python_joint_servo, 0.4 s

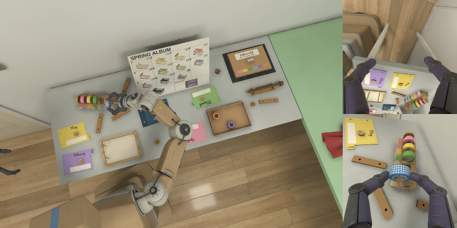R joints 76 53 -51 90 -68 6 145, 544 -246 115, 46 61 -64, 88 -44 21, 36, tips 0 -27 146, 0 26 146. L joints 127 30 -124 72 -74 41 -44, 485 294 127, 3 -23 -97, 100 10 1, 94, tips 0 56 146, 0 -55 147. Torso joints 387. Base. Camera 95 -374 1264, 21 -12 -97, -46 -89 1
right.servo_j([1.327, 0.917, -0.889, 1.568, -1.179, 0.103, 2.528])
right.gripper.move(0.036)
right.move_thumb(0.000, -0.027, 0.146)
right.move_index(0.000, 0.026, 0.146)
left.servo_j([2.225, 0.532, -2.159, 1.248, -1.297, 0.720, -0.768])
left.gripper.move(0.094)
left.move_thumb(0.000, 0.056, 0.146)
left.move_index(0.000, -0.055, 0.147)
torso.move(0.387)
base.move(0.000, 0.000, 0.000)

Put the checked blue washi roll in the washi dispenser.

right.servo_j([1.380, 0.721, -0.948, 1.227, -1.143, 0.133, 2.447])
right.gripper.move(0.022)
right.move_thumb(0.000, -0.013, 0.142)
right.move_index(0.000, 0.007, 0.140)
left.servo_j([2.226, 0.532, -2.159, 1.249, -1.298, 0.720, -0.768])
left.move_index(0.000, -0.056, 0.146)
